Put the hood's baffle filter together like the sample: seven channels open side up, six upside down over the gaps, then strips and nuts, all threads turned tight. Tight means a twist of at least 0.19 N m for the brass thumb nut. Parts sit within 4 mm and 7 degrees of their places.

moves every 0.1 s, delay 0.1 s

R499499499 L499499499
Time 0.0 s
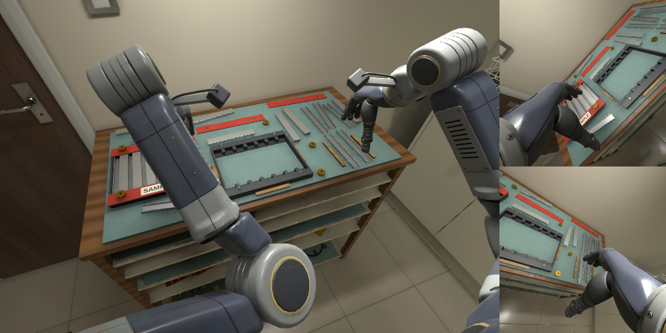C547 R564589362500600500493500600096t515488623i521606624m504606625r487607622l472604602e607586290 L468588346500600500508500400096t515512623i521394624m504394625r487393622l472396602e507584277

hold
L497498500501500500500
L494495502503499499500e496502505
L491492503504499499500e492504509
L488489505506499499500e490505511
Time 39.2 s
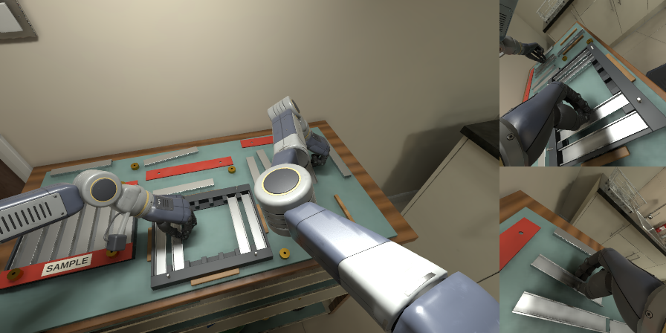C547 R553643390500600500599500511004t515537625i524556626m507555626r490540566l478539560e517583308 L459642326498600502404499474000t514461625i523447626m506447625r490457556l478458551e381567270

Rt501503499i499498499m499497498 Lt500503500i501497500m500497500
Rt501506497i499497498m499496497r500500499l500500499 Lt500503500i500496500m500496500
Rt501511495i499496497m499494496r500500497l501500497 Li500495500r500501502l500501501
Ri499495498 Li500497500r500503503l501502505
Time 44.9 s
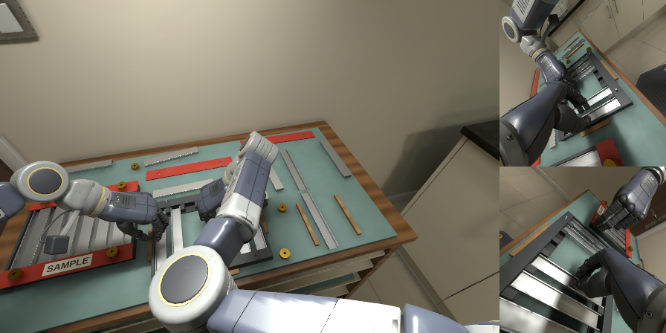C547 R481642334502600502403502474000t515539624i524553625m506552625r490543556l478542551e486583272 L445629318500600500404500473009t515465625i524441625m507441625r490460566l479461559e375563253

Rt500498500i500502500m500502500
Rt500497500i500503500m500503500
Rt500497500i500504500m500504500
Rt500498500i500504500m500505500r500498502l500499502
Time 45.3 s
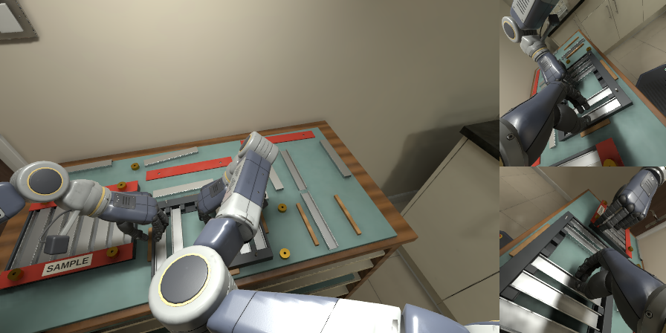C547 R481642334502600502403502474004t514536624i524556625m507555625r490543556l478542551e486583272 L445629318500600500404500473009t515465625i524441625m507441625r490460566l479461559e375563253

Rr500499504l500499503
R501498499r500497504l501498506
R501494499r500499505l500499504
R502489499r500500504l500500502 L502500500
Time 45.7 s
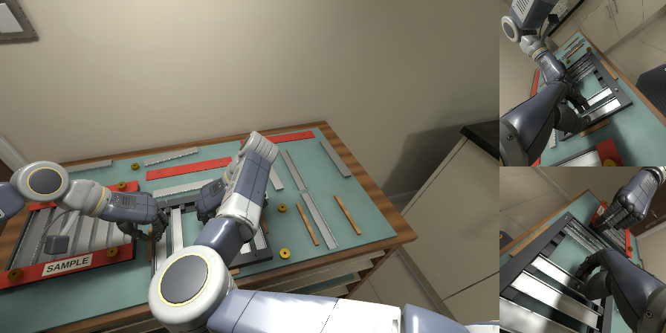C547 R481641334502600502403502474009t514535624i524559625m507560625r490540560l478540555e486583272 L445629318500600500404500473009t515465625i524441625m507441625r490460566l479461559e375563253

R505480500500502500500r500500504l500500502e498489503 L507500501
R510474501500505500500r500500502e497485503 L514499502
R521476501500510500500r500500502e498487503 L526499504
R533483502500516501500r500500502l501500501 L539499507
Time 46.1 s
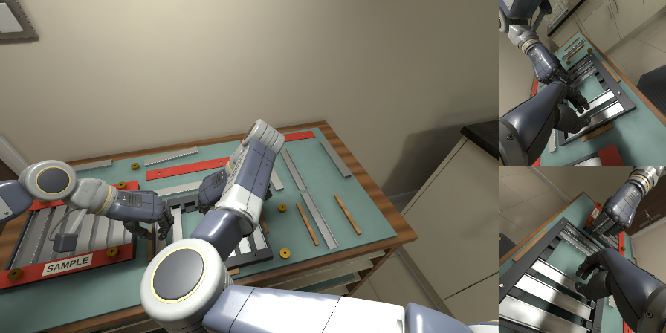C547 R484633335502600502402502479009t515535624i524559625m507560625r490541564l478540558e485578272 L449629319501600500404500473009t515465625i524441625m507441625r490460566l479461559e375563255

R547491505499522501500l501500501 L551499510
R556497506499527500500e506500514 L559500511e524491553
R560500506500529500500l500499501e508499517 L562500512500500501500e532488556
R562500506500530500500e510499520 L563499512e538491554
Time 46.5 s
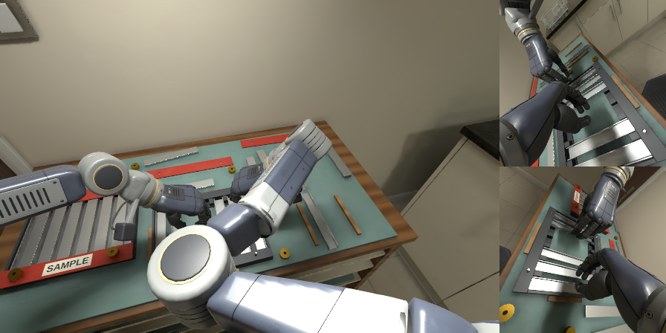C547 R505629337501600500401501515009t515535624i524559625m507560625r490540566l479540559e486577276 L472630324500600499404500474009t515465625i524441625m507441625r490460566l479461559e383560274

R562500506500531500500e513499524 L563499512e542494550
R562499506500530500500e515499526 L563499512e547495545
R561499506500530500500e518499527 L562499512e550497539
R562500507500530500500e520498528 L562499512501501500500e553500534
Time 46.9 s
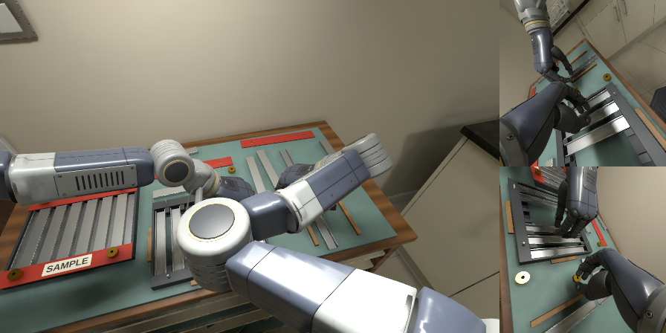C547 R532629340500600500418500558009t515535624i524559625m507560625r490540566l479539559e492576286 L499629329500600499404499474009t515465625i524441625m507441625r490460566l479461559e401556296

R562500506500530500500e522498528 L563500512e555503529
R561499506500530500500e524499526 L563500512e558506523
R561499506500530499500e525498525 L562499512e556508519
R559500506500530499500e526497523 L560500511e556510514
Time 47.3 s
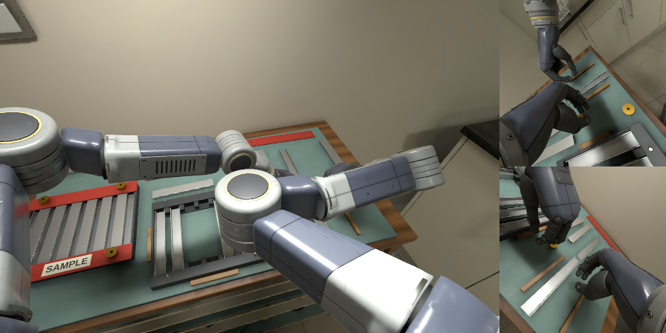C547 R559629342500600499453500588009t515535624i524559625m507560625r490540566l479539559e501575298 L527630334499600499403499475009t515465625i524441625m507441625r490460566l479461559e426557309

R551500505501526500500e523497519 L553505510e552513508
R542499504501521500500 L543510508e544514504
R528498502500515499500 L528512506
R516498501500509499500 L515511503
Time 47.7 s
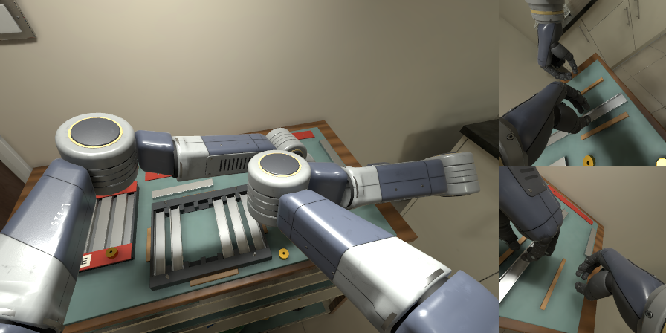C547 R580630345499600500488500599009t515535624i524559625m507560625r490540566l479539559e512574307 L548633338499600499403499475010t515465625i524441625m507441625r490460566l479461559e448561312

R506499500 L506506501
hold
hold
R499499499
